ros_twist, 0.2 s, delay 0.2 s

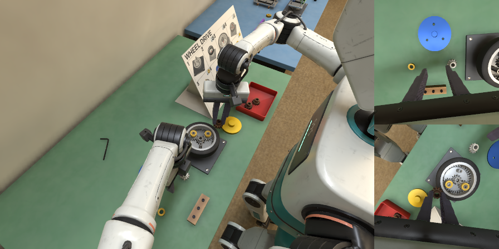R 381 -62 130, 1 1 -100, 84 54 1, 19. L 391 187 80, 0 1 -100, 12 -99 -1, 50. Base. Camera 229 361 730, 32 -47 -82, -83 -56 0

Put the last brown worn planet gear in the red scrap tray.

right_twist: {linear: {x: -0.042, y: -0.242, z: -0.037}, angular: {x: 0.00, y: 0.00, z: 0.00}}
right_gripper: {position: 0.000}
left_twist: {linear: {x: -0.001, y: -0.085, z: -0.022}, angular: {x: 0.02, y: 0.03, z: -0.83}}
left_gripper: {position: 0.050}
cmd_vel: {linear: {x: 0.000, y: 0.000}, angular: {z: 0.00}}
